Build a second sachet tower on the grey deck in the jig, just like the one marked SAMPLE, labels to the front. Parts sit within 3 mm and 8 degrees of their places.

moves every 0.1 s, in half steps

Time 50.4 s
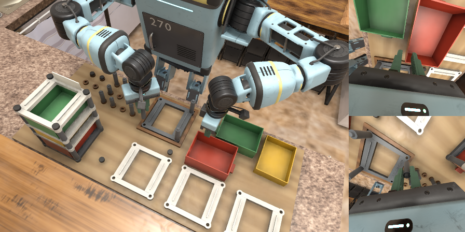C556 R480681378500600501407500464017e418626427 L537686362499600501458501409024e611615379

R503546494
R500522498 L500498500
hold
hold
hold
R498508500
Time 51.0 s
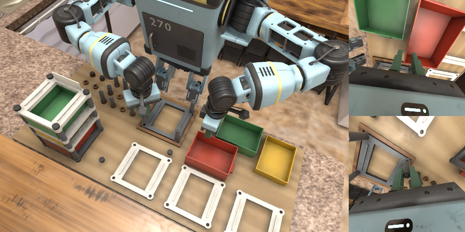C556 R480686378500600500407500464017e419629427 L537686362499600501458500409024e610615379

R498514498
R500512498
R500508500
R500510500
R500510500
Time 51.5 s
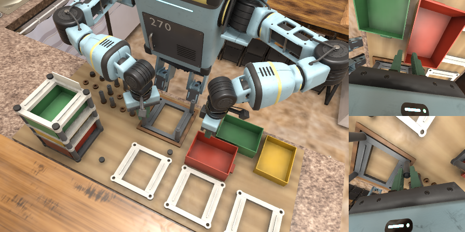C556 R480689378500600500407500464017e419631427 L537686362499600501458500409024e610615379

R500510500
R500510500
R500508500
hold
hold
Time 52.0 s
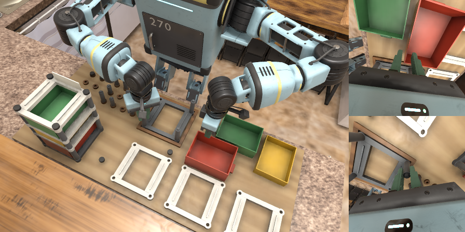C556 R480690378501600500407500464017e419631427 L537686362499600501458500409024e610615379

R500504500500500500514
hold
L500500500
hold
R500488502
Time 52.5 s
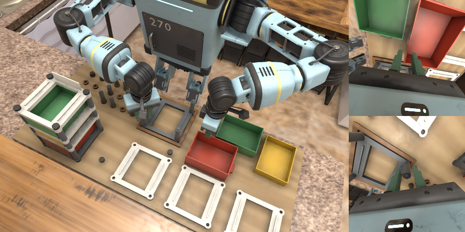C556 R480690378500600500407500464031e419632427 L537686362499600501458500409024e610615379

R500468500
R497456506
R491458515
R476468535
R460480560
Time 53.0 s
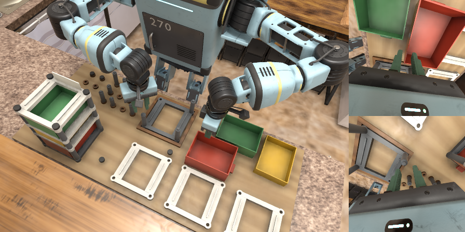C556 R476681383500600500407500464031e415627428 L537686362499600501458500409024e610615379

R449488577
R444494584
R443496586
R443498586
R443500588
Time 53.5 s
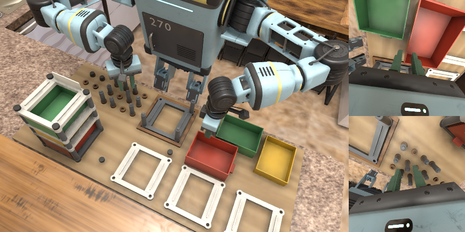C556 R461679406501600499407500464031e395626443 L537686362499600501458500409024e610615379

R443502588
R445504586
R446506582
R456510568
R470514548e472502548
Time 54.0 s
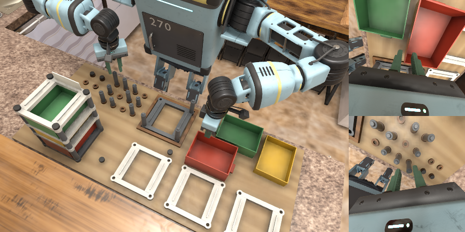C556 R448681426501600499407500464031e380628462 L537686362499600501458500409024e610615379

R484514526
R492506509
hold
hold
hold
R500518500
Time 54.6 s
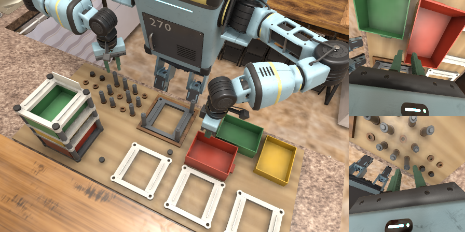C556 R446682428501600500407500464031e378628466 L537686362499600501458500409024e610615379

R500534500502500500500
R502538502
R500534500
R500526500
R500516500
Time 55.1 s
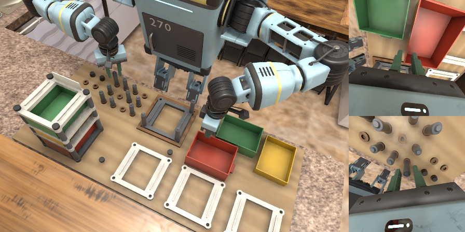C556 R446691428500600501407501464031e378633466 L537686362500600501458500409024e610615379

R500508500
hold
hold
R500500500500500500469
hold
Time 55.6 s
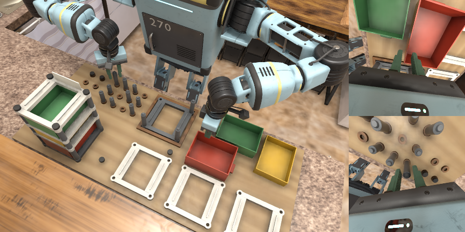C556 R446692428500600501407501464022e378634466 L537686362499600501458500409024e610615379

hold
hold
R500496500
R500478500
R502454500
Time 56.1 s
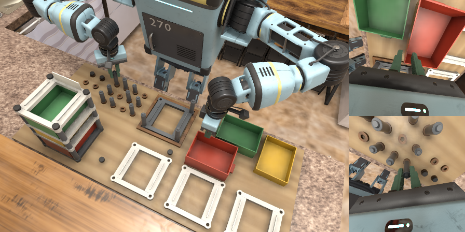C556 R446690429501600501407501464017e378633466 L537686362500600501458500409024e610615379

R509428497
R517414493e511446482
R533422485
R550446478
R572482469
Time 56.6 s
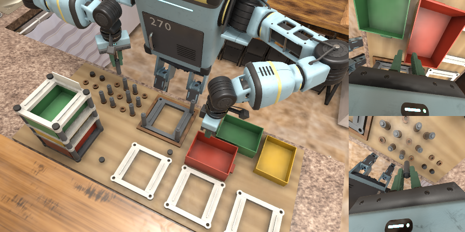C556 R453671426500600501407501464017e383621458 L537686362500600501458500409024e610615379

R585506463
R591520462
R594522461e578502422
R593524463
R593526463
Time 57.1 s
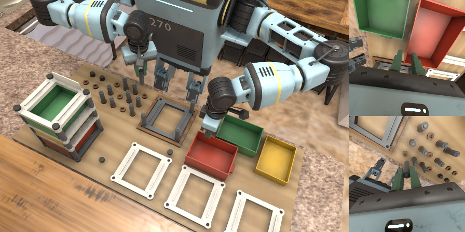C556 R477675416500600501407500464017e403622436 L537686362500600501458500409024e610615379

R587532464498500500500
R574538468
R548540480
R522536489
R507522497
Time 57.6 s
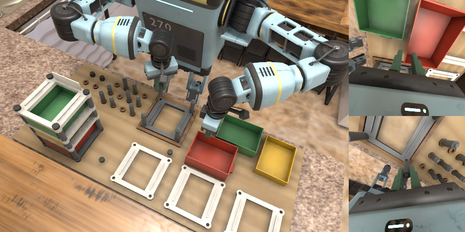C556 R494685409500600501407500464017e418627427 L537686362499600501458500409024e610615379

hold
hold
hold
R498506502
R498512502
R500514502
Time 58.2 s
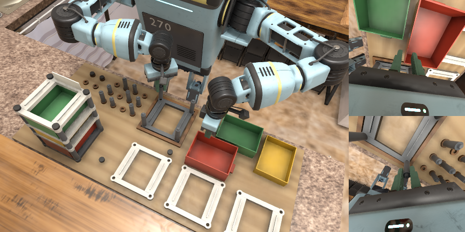C556 R494687409500600501407500464017e418629427 L537686362499600501458500409024e610615379

R500512500
R500510500
R500508500
R500510500
R500510500
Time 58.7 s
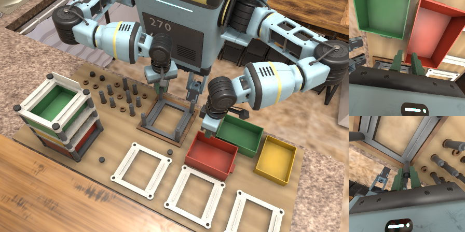C556 R494690409500600501407500464017e418630427 L537686362499600501458500409024e610615379

R500506500
hold
hold
L498516500
L498534502
L498540500
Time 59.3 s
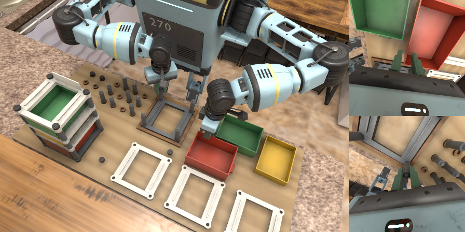C556 R494690409500600501407500464017e418630427 L537690363500600501458500409024e610616378

L500534500
L500526500
L500516500
L500508500
hold
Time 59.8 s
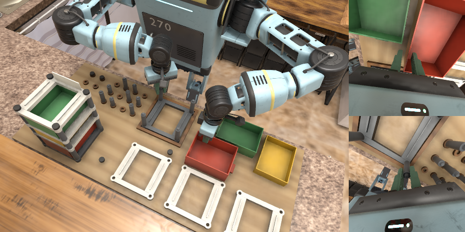C556 R494690409500600501407500464017e418630427 L536696363499600501458500409024e609619377

hold
R500504500500500500514 L500500498500500500476
hold
hold
hold
